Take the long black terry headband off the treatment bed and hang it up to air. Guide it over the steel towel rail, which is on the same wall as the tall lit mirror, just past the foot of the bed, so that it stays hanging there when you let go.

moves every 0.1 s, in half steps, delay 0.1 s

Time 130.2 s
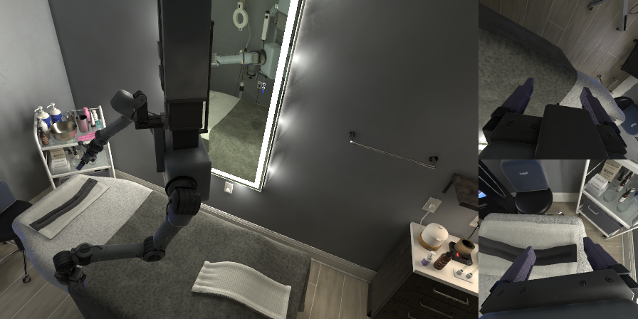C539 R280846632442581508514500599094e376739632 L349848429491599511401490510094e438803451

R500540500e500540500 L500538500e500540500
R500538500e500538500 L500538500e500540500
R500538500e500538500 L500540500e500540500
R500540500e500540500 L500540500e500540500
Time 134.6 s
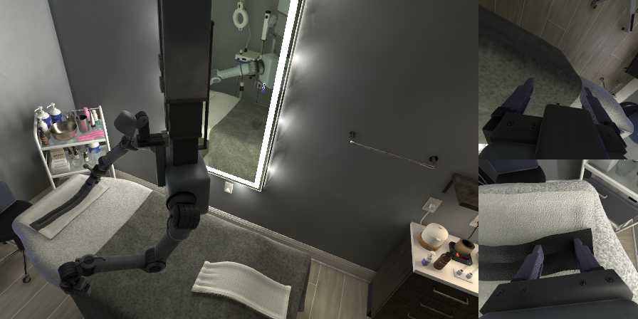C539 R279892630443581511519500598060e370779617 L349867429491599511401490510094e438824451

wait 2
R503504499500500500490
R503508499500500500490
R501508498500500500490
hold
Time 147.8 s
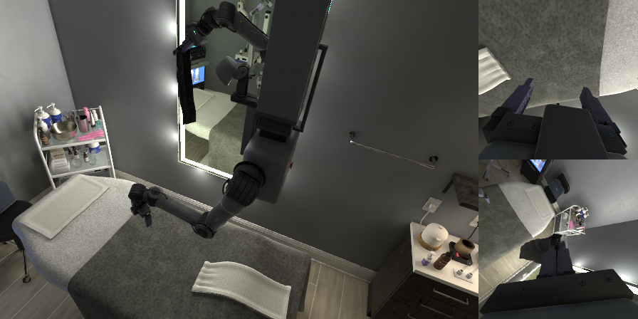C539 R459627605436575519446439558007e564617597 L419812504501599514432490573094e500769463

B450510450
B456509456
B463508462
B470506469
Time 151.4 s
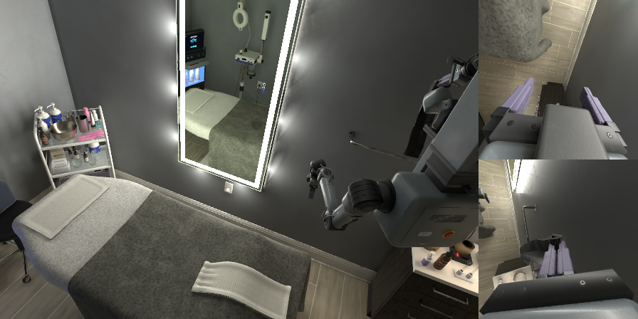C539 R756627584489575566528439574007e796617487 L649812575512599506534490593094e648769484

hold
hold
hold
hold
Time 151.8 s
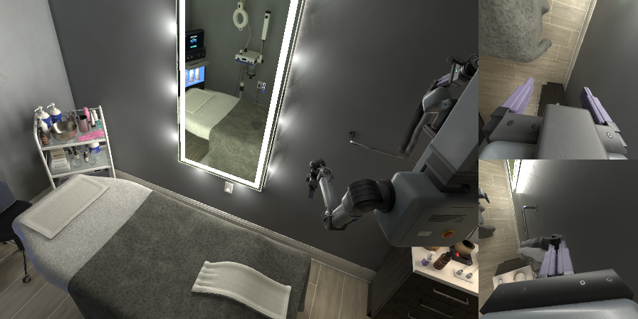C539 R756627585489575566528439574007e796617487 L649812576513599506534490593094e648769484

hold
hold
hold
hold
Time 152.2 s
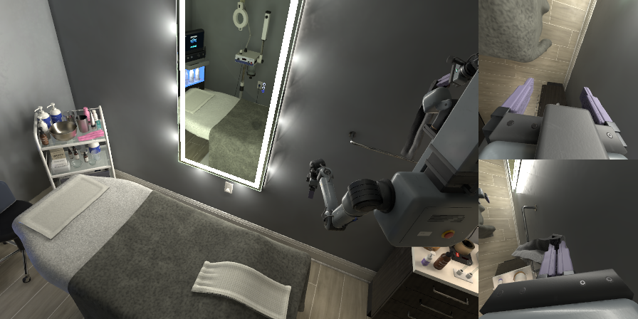C539 R756627585489575566528439574007e796617487 L649812576513599506534490593094e648769484

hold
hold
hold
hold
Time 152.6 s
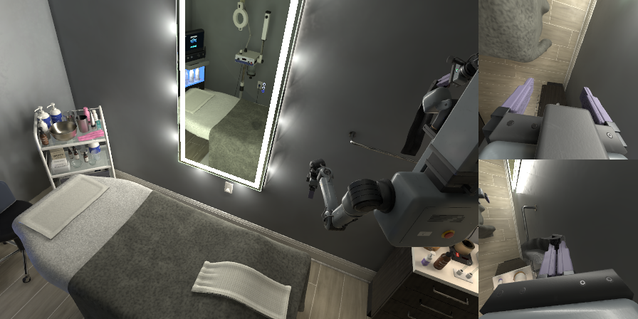C539 R756627585489575566528439574007e796617487 L649812576513599506534490593094e648769484

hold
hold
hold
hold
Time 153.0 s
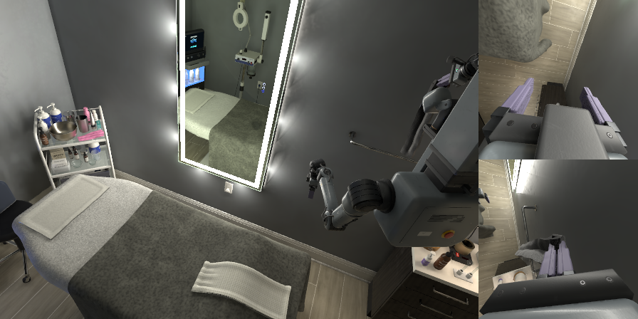C539 R756627585489575566528439574007e796617487 L649812576513599506534490593094e648769484

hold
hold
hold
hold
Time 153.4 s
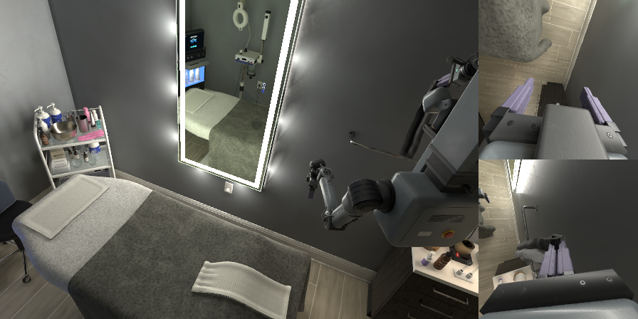C539 R756627585489575566528439574007e796617487 L649812576513599506534490593094e648769484

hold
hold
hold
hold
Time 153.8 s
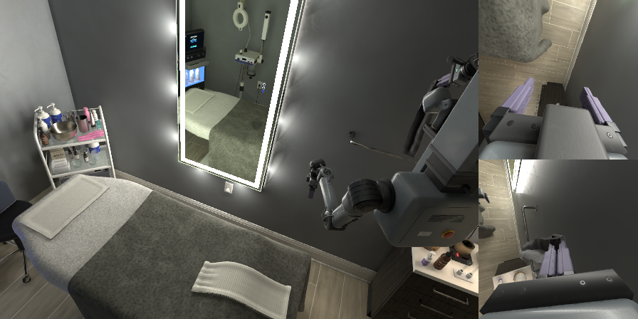C539 R756627585489575566528439574007e796617487 L649812576513599506534490593094e648769484

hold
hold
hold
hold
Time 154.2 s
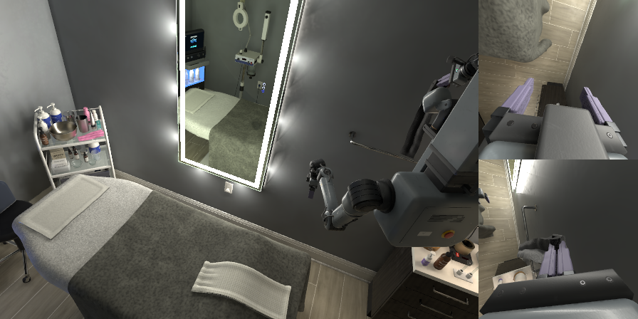C539 R756627585489575566528439574007e796617487 L649812576513599506534490593094e648769484

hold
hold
R503500508
R506500514500502500500
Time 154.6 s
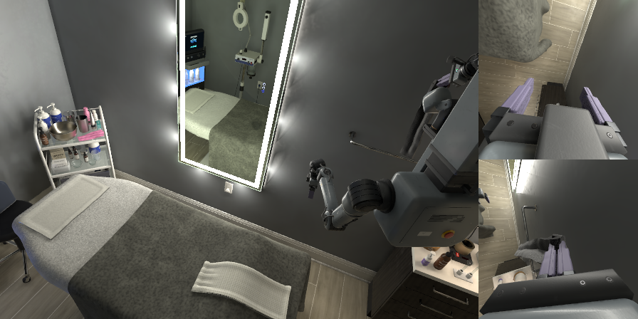C539 R757627585489575566528439574007e796617487 L649812576513599506534490593094e648769484

R510502525
R515502534
R518502540502502501500
R520502545
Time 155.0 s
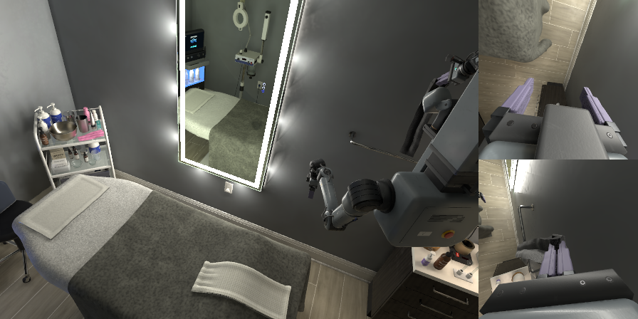C539 R759628592489575566528439574007e793618491 L649812576513599506534490593094e648769484

R521504548500502500500
R519508547500504500500
R518514545
R516520539
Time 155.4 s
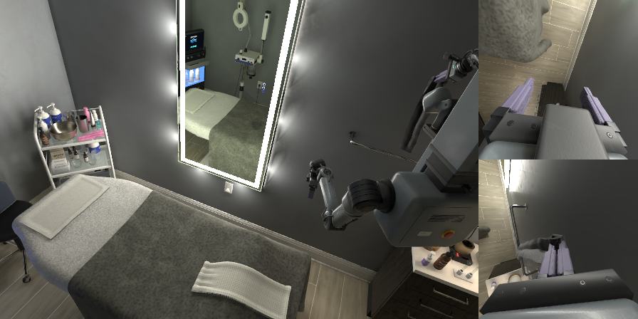C539 R763629601490575566530439573007e789619496 L649812576513599506534490593094e648769484

R514530531
R509540522
R505554512500502500500
R503566504
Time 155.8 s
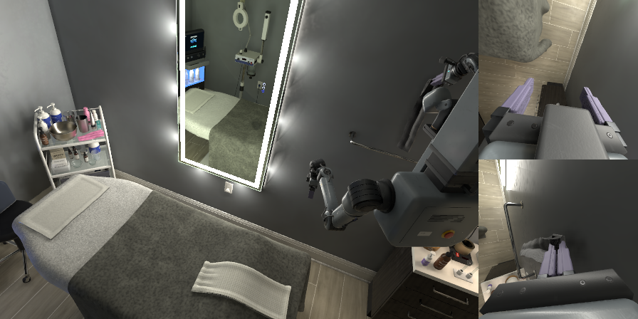C539 R766638608491575566530439573007e794623500 L649812576513599506534490593094e648769484

R500582500
R501596498
R500600500
R500600500497502501500e542532505
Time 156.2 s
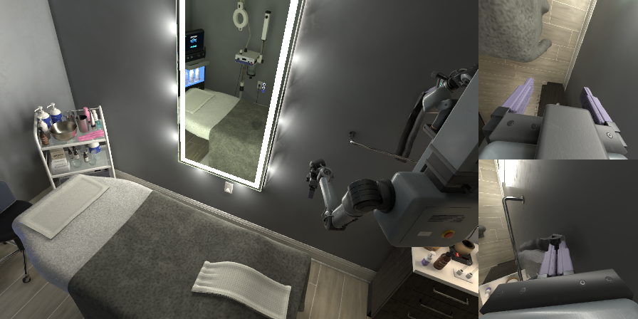C539 R766658608491574566530439573007e807631501 L649812576513599506534490593094e648769484

R500600500e538538514
R500600500497500501500e539550521
R501602498497500501500
R501600498497500501500
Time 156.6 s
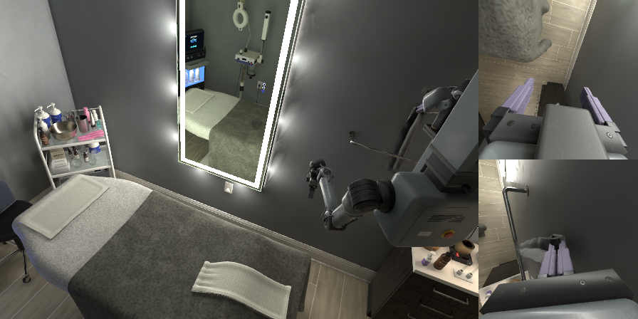C539 R766678608492576565531440574007e814638504 L649812576513599506534490593094e648769484

R499598497496500500500
R495598491496502500500
R489592472497502501500
R481580453497500501500
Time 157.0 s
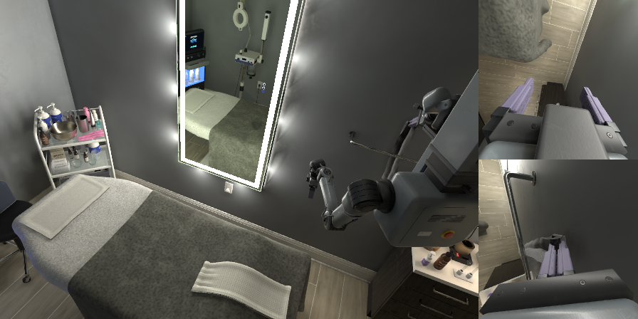C539 R765702605492577563531442575007e820648507 L649812576513599506534490593094e648769484

R473562433497500501500e517510488
R465546421497502501500
R465540416496502500500
R464544418
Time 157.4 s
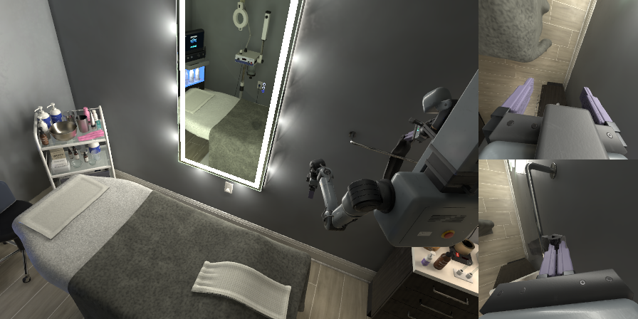C539 R759713591492578562532443576007e823650505 L649812576513599506534490593094e648769484

R468556424497500501500
R471568432495500502500
R475578446e490508520
R483586458497502501500e488516530
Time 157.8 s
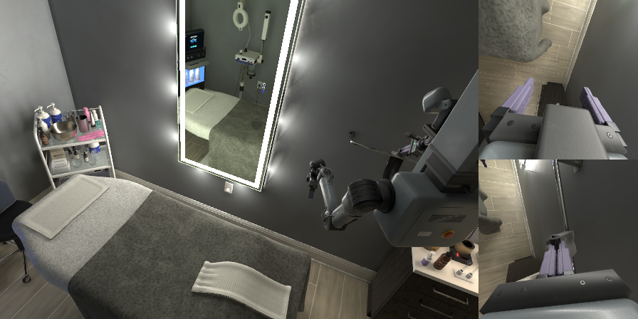C539 R752726575492580560532445577007e824652506 L649812576513599506534490593094e648769484

R489594472497502501500e494546539
R495598488496500500500e498560541
R502598505e502570537
R507594517e508578529
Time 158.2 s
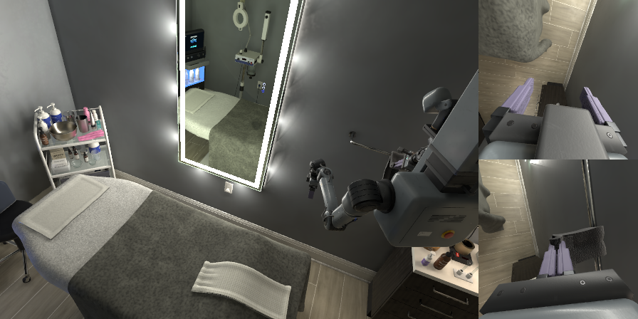C539 R750749571493581558532447578007e822664516 L649812576513599506534490593094e648769484

R512584526e510564516
R515570532e507544508
R515552532e507534504
R515540529e508534502
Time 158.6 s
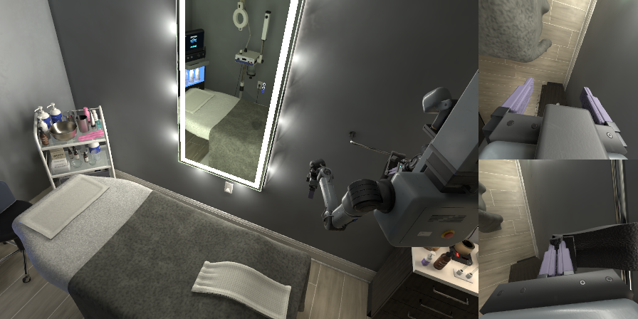C539 R753764576493581558532447578007e823673519 L649812576513599506534490593094e648769484

R510528525e510534498
R507520517e508526497
R505510509
hold
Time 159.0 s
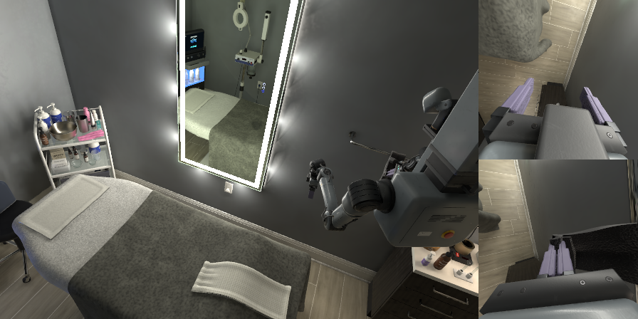C539 R755770581492581558532447578007e825680519 L649812576513599506534490593094e648769484

hold
hold
hold
hold
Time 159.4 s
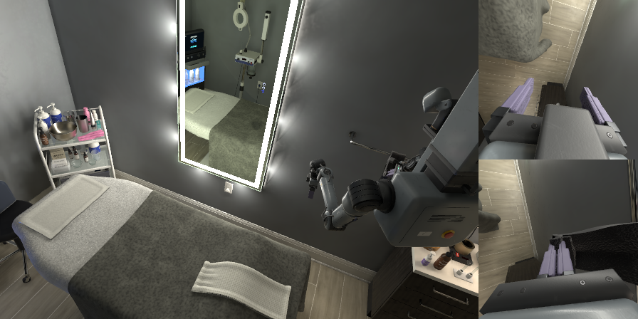C539 R755770581492581558532447578007e825680519 L649812576513599506534490593094e648769484

hold
hold
hold
hold
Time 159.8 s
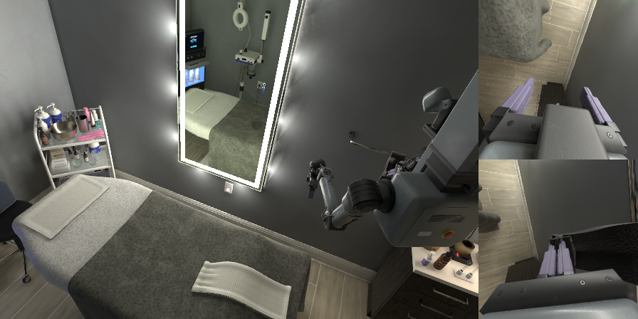C539 R755770581492581558532447578007e825680519 L649812576513599506534490593094e648769484

hold
hold
R499504502500500500540
R499506502500500500540
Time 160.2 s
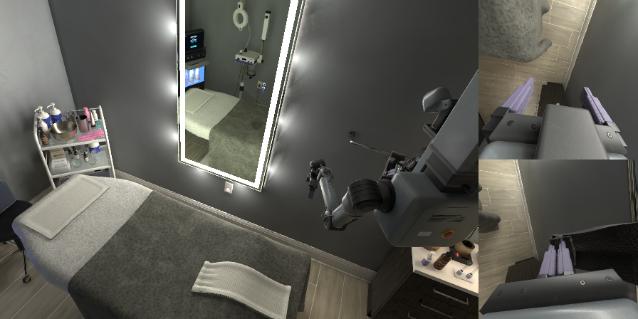C539 R755770581492581558532447578007e825680519 L649812576513599506534490593094e648769484

R500508500500500500540
R499508497500500500540
R498508495500500500533
R495506491
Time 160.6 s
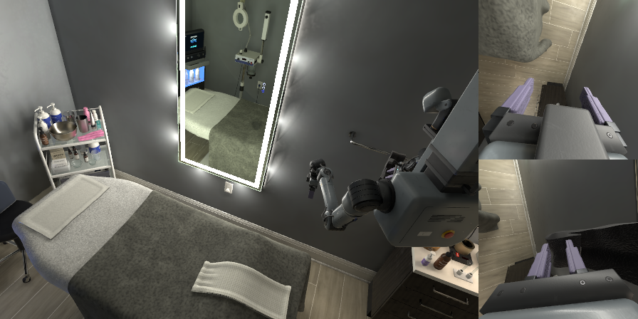C539 R755772581493581558532447578046e824681519 L649812576513599506534490593094e648769484

R493504483
R488500474
R482496460
R478490449
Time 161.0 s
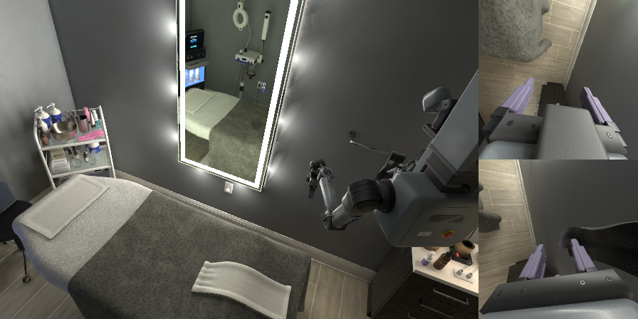C539 R753772576493581558532447578050e824682520 L649812576513599506534490593094e648769484

R472478435
R469470427
R474468436e466470524
R479472452e468466520
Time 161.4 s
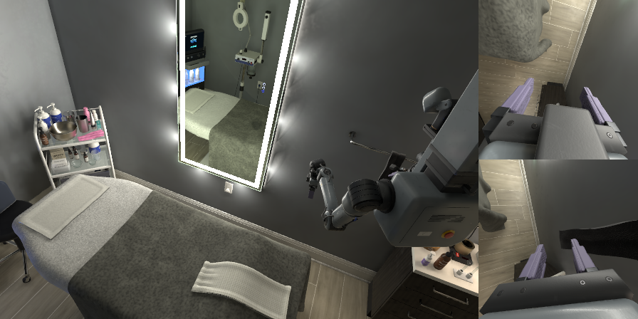C539 R746766560492581558532446578050e819677523 L649812576513599506534490593094e648769484

R484478465e472472517
R488484474e479478512
R495492487
R500498496
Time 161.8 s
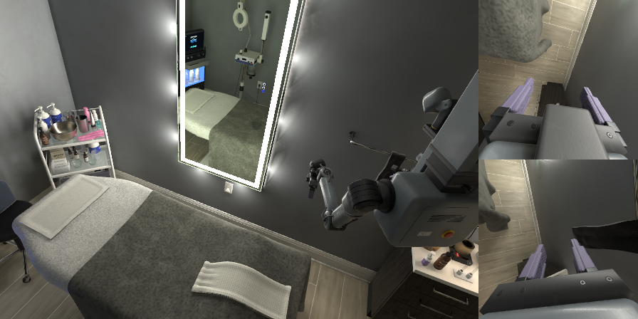C539 R744763554492581558532447578050e814672526 L649812576513599506534490593094e648769484

hold
hold
hold
hold
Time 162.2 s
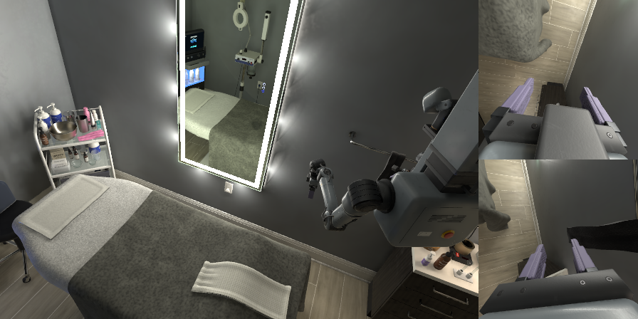C539 R744762554493581558532447578050e814672526 L649812576513599506534490593094e648769484

hold
hold
hold
hold
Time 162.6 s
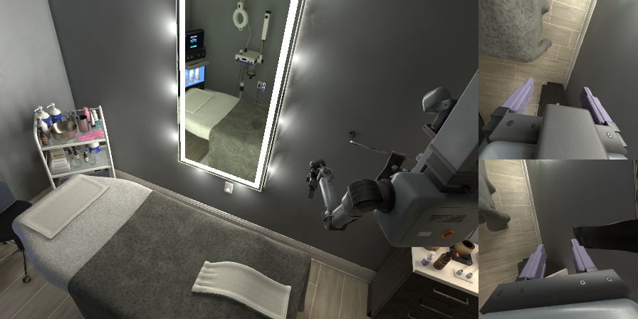C539 R744763554493581558532447578050e814672526 L649812576513599506534490593094e648769484

hold
hold
hold
hold
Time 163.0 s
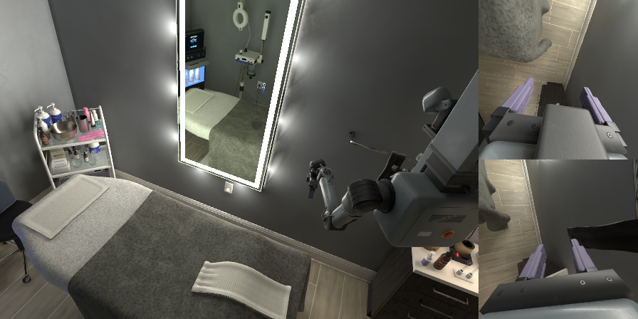C539 R744763554493581558532447578050e814672526 L649812576513599506534490593094e648769484

hold
hold
hold
hold
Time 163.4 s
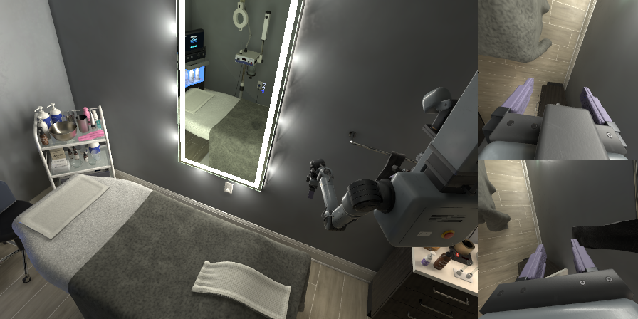C539 R744763554493581558532447578050e814672526 L649812576513599506534490593094e648769484

hold
hold
hold
hold
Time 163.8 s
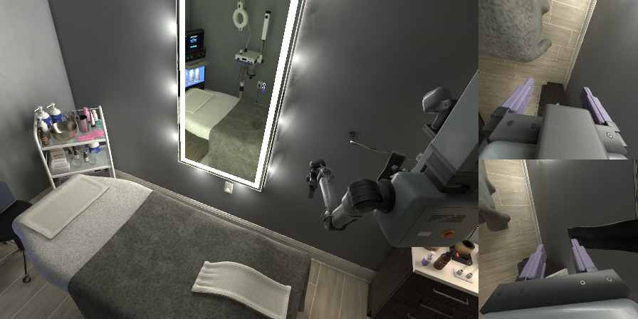C539 R744763554493581558532447578050e814672526 L649812576513599506534490593094e648769484

hold
hold
hold
hold
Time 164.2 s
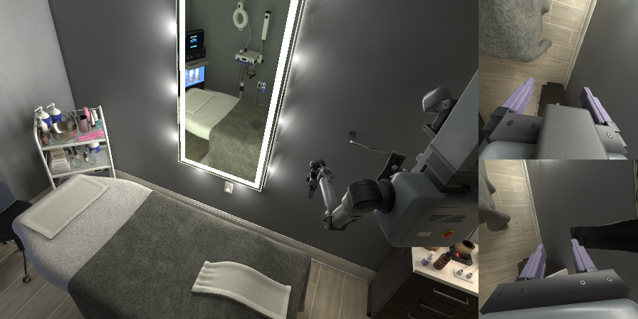C539 R744763554493581558532447578050e814672526 L649812576513599506534490593094e648769484

done
